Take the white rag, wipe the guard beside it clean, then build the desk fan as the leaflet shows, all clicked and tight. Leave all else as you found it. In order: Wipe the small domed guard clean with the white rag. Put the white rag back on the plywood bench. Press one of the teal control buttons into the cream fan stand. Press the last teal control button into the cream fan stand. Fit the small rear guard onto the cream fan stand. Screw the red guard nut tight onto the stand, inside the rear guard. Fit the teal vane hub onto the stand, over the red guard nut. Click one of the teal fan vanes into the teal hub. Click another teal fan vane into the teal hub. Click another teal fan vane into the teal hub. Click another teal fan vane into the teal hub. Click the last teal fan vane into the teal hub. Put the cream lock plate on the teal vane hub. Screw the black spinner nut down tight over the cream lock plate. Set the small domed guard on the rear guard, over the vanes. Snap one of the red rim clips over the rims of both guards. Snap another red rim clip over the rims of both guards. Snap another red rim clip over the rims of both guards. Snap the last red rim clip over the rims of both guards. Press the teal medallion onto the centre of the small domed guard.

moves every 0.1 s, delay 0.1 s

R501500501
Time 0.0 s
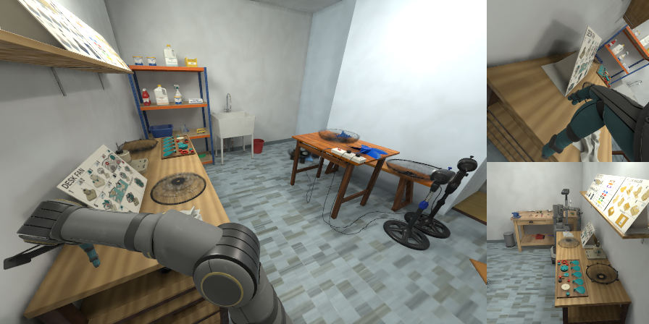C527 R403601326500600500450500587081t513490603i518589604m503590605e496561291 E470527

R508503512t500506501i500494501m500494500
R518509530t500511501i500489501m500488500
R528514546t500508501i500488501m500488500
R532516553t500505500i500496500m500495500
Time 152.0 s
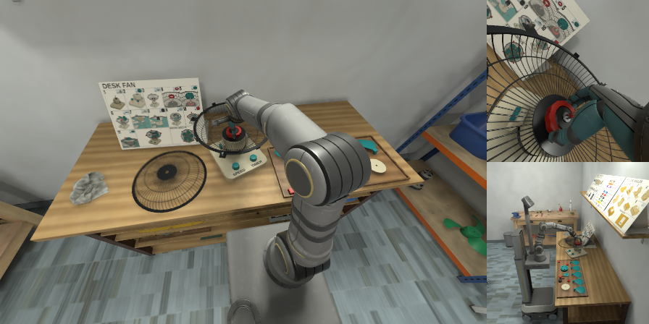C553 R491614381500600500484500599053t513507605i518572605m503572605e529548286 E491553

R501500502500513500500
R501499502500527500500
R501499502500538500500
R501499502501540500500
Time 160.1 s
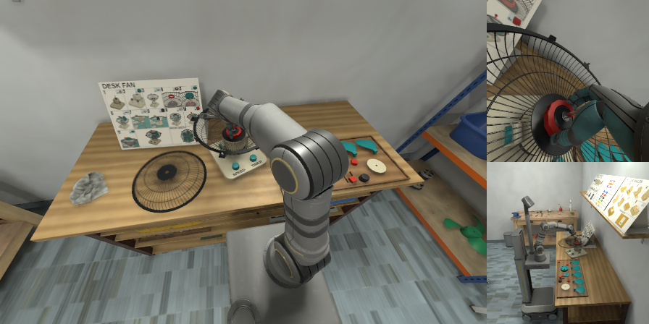C553 R492614381500600500530500595053t510506604i518571605m503571605e525549289 E491553

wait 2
Rt512529495i498481498m501492499
Rt505512500i499492500m500497500
Rt500499500i500501500m500501500
R499499501i500501500m500501500
Rt501498500i500502500m500502500
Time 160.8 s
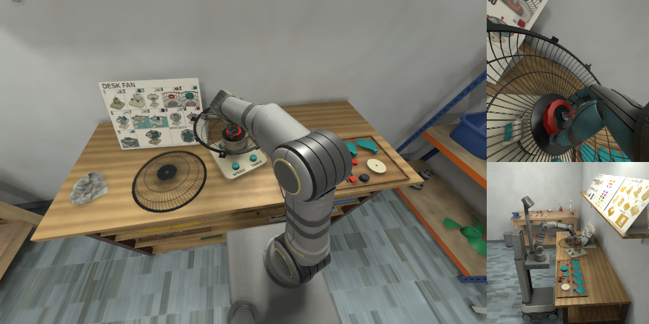C553 R491614381500600500528500596056t511504604i518573605m502572605e525549289 E491553

Rt501498500i500502500m500502500
R501500500500500500500t501496500i500504500m500504500
R501500500t501491500i500509500m501509500
Rt501493500i500507500
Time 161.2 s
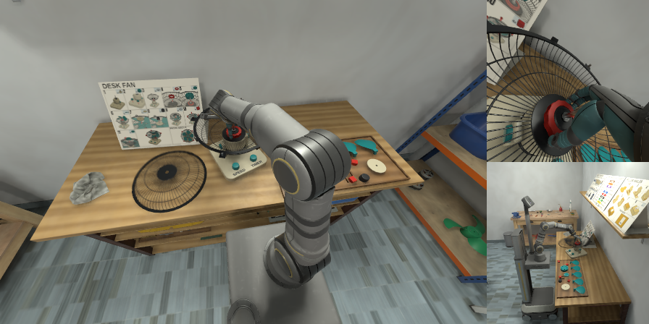C553 R491614381500600500529500596063t511501604i518576605m502575605e525549289 E491553

Rt501497500i499503500m501505500
Rt501501500
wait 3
R501499500
R501498500
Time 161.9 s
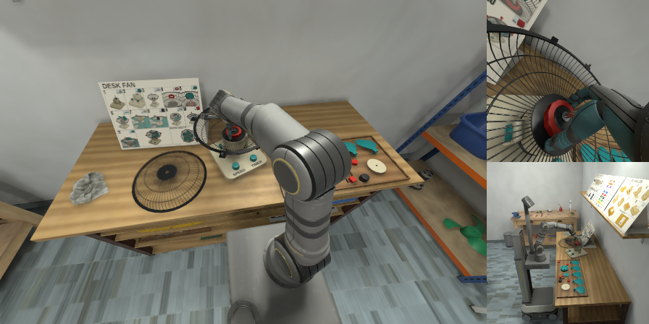C553 R491614381500600500529500596073t513497604i517581606m503582605e525549289 E491553

R501496501
R500484501
R500469501
R501457500
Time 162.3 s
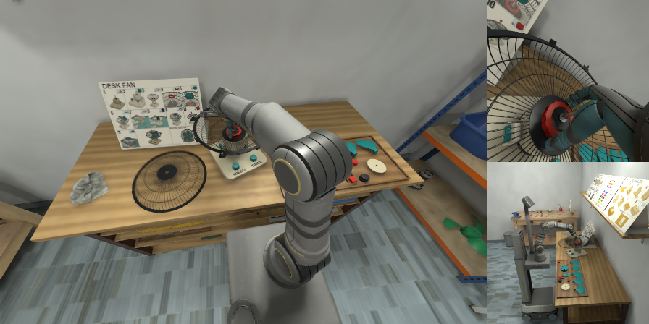C553 R491609381500600500529500596073t513497604i517581606m503582605e526549288 E491553

R501454500
R501465500
hold
R501495501
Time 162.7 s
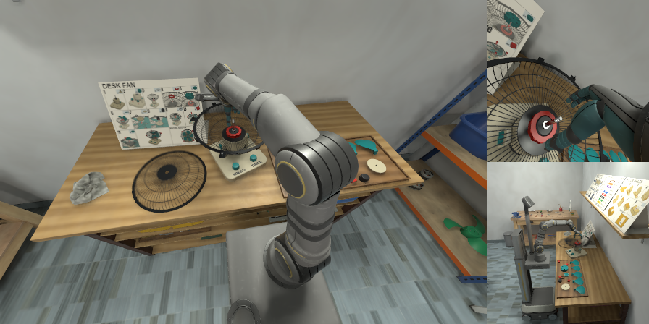C553 R491596380500600500529500596073t513497604i517581606m503582605e526549287 E491553

R501499501
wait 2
Rt500498500i500504499m500501500
Rt500490497i500513495m500508497
Rt500480492i500522489m500518493
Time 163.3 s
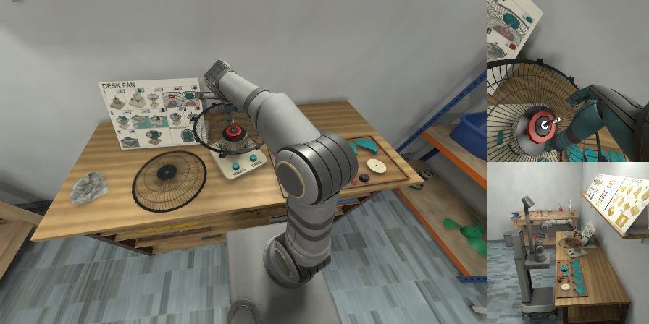C553 R491596381500600500529500596078t513494604i517586604m503583605e526549287 E491553

Rt499477487i500524486m500522490
Rt498481487i500517488m500521488
Rt500490491m500514491
Rt501494495
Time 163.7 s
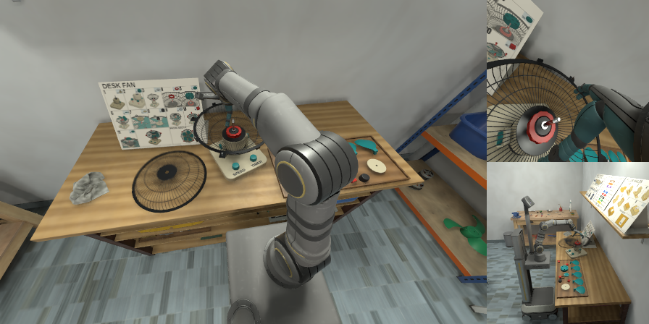C553 R491596381500600500529500596081t511471592i517609590m503608593e526549287 E491553

Rt501498497
R502499500t501501501i500499502m500498502
R516494497500495500500t500507506i500493506m500492506
R535487494500489500500t500512509i500488509m500488509
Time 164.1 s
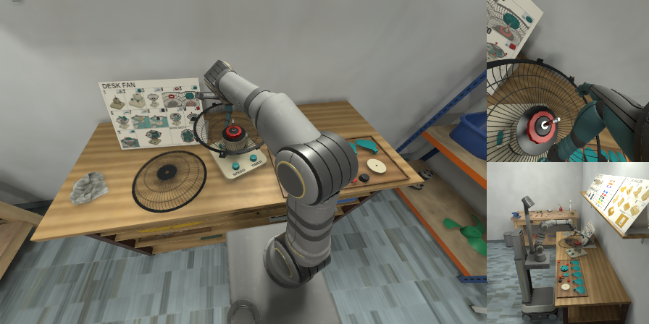C553 R493596380500600500528500596081t513471591i517608592m503608593e527548286 E491553

R553488490500484500500i500488509m500489508
R562496487500482500500t500507505i500495504m500495504
R564505486500481500500t500504502i500496502m500496502
R564508485500481500500t500499500i500495502m500496501
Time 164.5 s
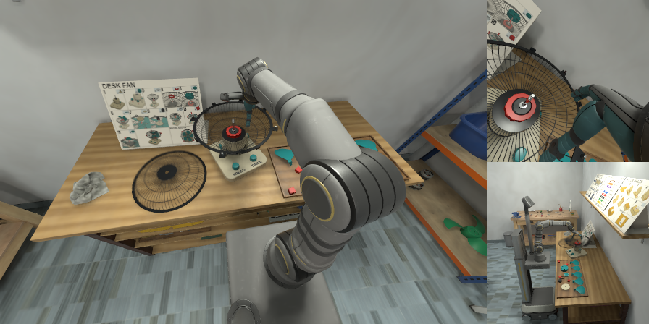C553 R513594376500600500506500600081t513482599i517598599m503598601e535546274 E491553

R564509484500481500500t500493495i500498501m500498501
R563510482500481500500t500498498
R561515481500481500500t500506502i500499500m500499500
R559520481500482499500t501520507i500489503m500494501
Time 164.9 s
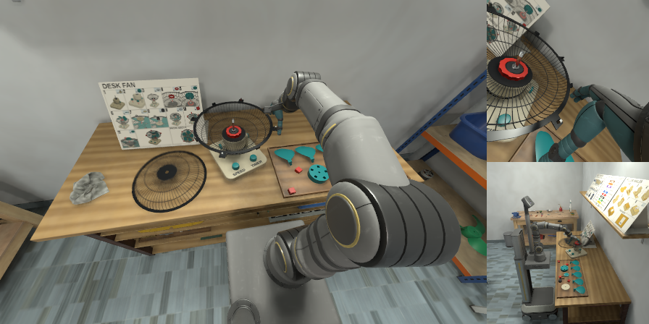C553 R535598369499600500483499599081t513480597i517595600m503596601e539546266 E491553

R555529481499483499500t500499500i500501500m500501500
R551536480499484499500t500499500m500501500
R547541480499485500500t500507502i500496502m500497501
R546542480500486500500t500498499i500502499m500502500
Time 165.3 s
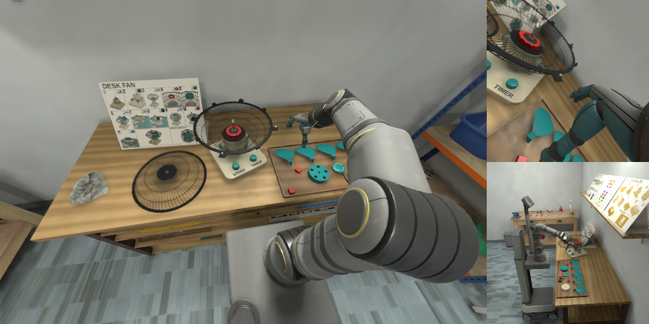C553 R554610362499600500463500593081t513486601i517594601m503595602e541546267 E491553

R545543480500486499500t500495498
R545544480500485499500t500492497
R545543479500485499500
R545542479500486499500
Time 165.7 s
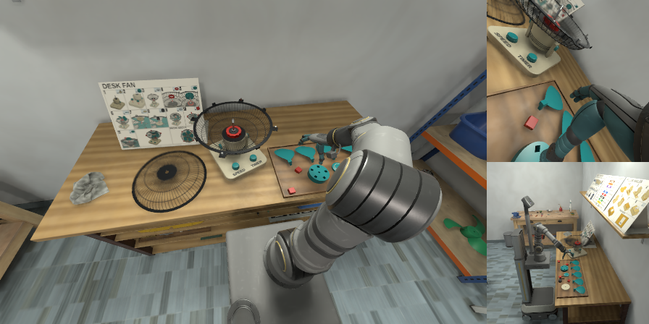C553 R570626354499600500447500585081t513482599i517595600m503597602e540547280 E491553

R536534483500489499500
R524523489500493500500
R512512495500496500500
R505505498
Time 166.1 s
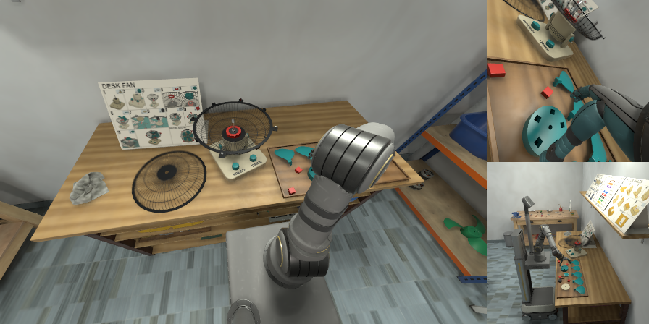C553 R581635349499600500439499579081t513482599i517596600m503597602e542551293 E491553

hold
hold
R500500500
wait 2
R501510499
R501520497
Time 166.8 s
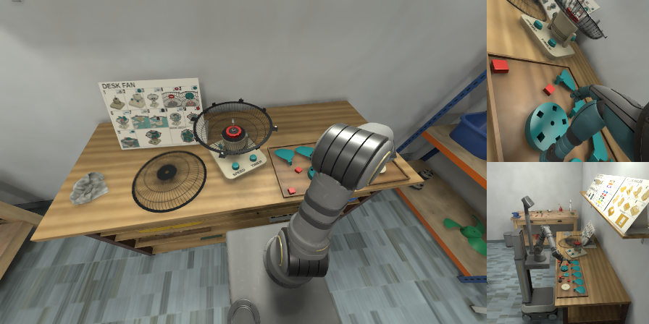C553 R581636349500600500438500579081t513482599i517596600m503597602e543551294 E491553

R501524497
R501520499500499499500
R501515500
R500512500
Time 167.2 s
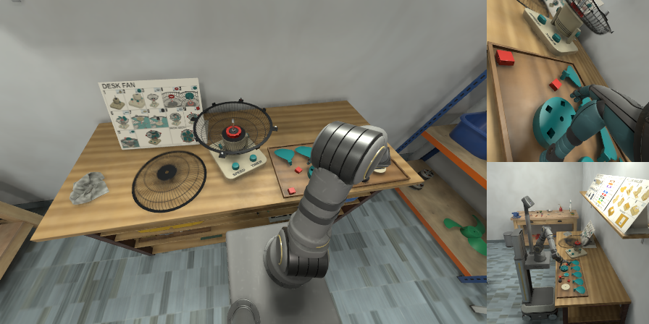C553 R581644348500600500438500578081t513482599i517596600m503597602e544553299 E491553

hold
hold
hold
Rt500503502i500498502m500496502
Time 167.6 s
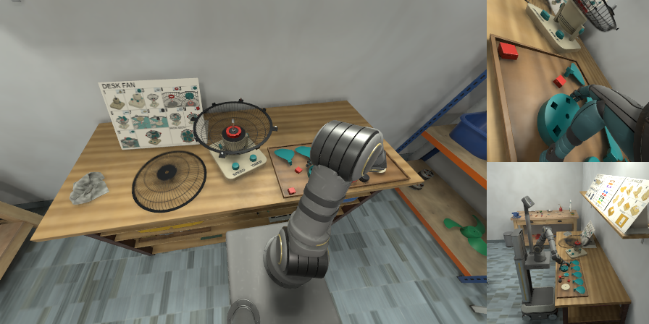C553 R581646348500600500438500578081t513482599i517596600m503597602e544553299 E491553

Rt500509504i500493504m500490503
Rt500512505i500487505m500487503
Rt500512504i500485504m500488502
Rm500490501
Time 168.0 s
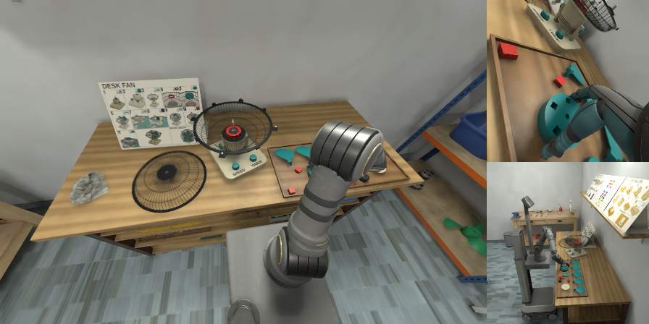C553 R581646348500600500438500578081t513491603i517586605m503585605e544553299 E491553

Rt500496499i500501500m500499501
Rt500504501i500496501m500499500
Rt500512502i500492502m500497500
Rt500518503i500487502m500495500
hold
Rt500519504i500484501m501490500
hold
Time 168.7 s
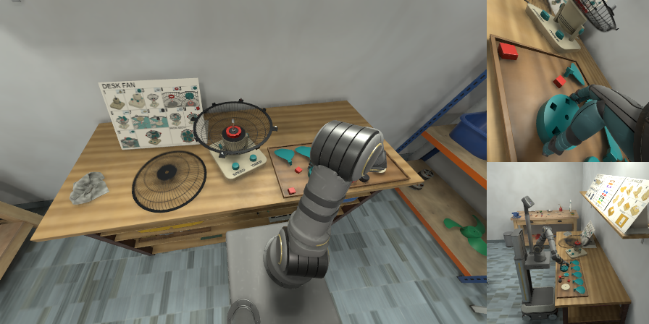C553 R581646348500600500438500578080t513491603i518583605m503583605e544553299 E491553

Ri499485501
Rt501521504i499487501m500492500
R499498501e497500501
R493480503e492493487
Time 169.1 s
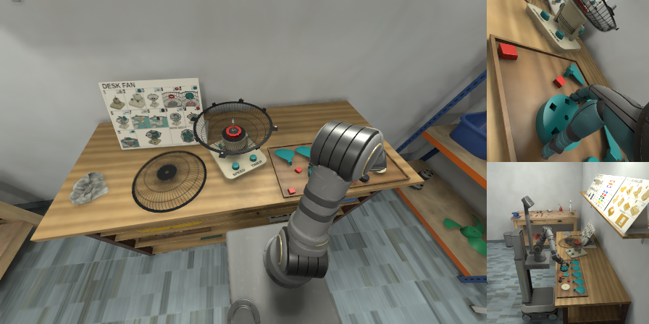C553 R581645348501600500438501578080t512490603i518582605m503582605e544553299 E491553

R485459506
R475446509
R468445511
R463447513500500501500
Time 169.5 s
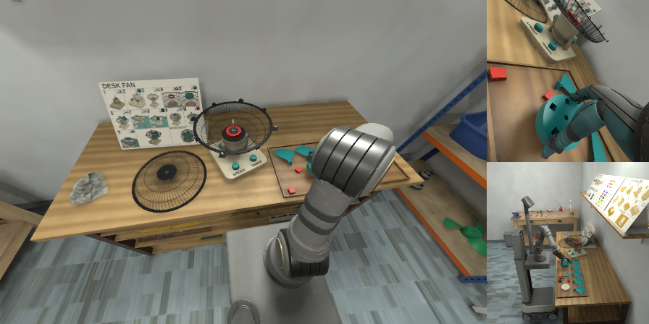C553 R574629351501600500438500578080t513490603i518582605m503582605e540548285 E491553

R462448514
R462448515
R461448515
R461449515
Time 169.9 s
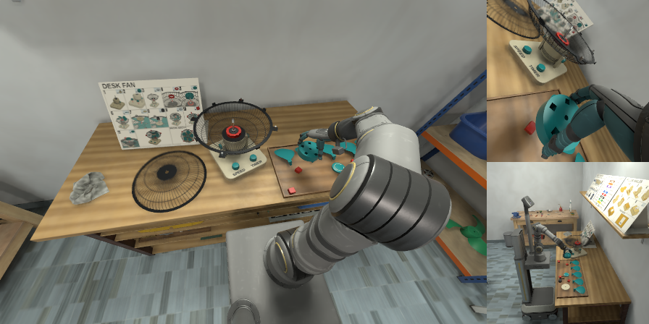C553 R560610356501600500438500578080t513490603i518582605m503582605e541546271 E491553

R459452515
R454459516
R449468518
R443479521
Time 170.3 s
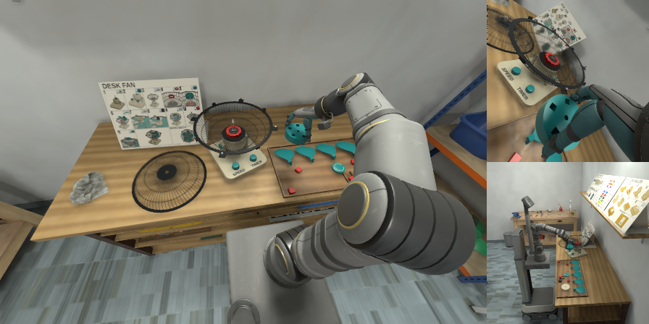C553 R543595361500600500438500578080t513490603i518582605m503582605e541546268 E491553

R441489522
R439494523
R438497522t502521504i499487501
R438496522
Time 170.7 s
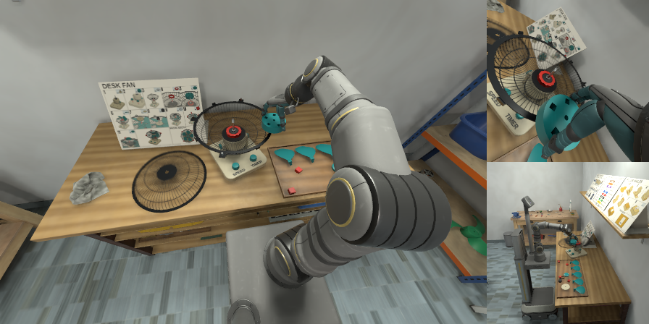C553 R522592369500600500438501578080t513490603i518582605m503582605e538546273 E491553

R438497522
R439498522
R442501522
R454503517
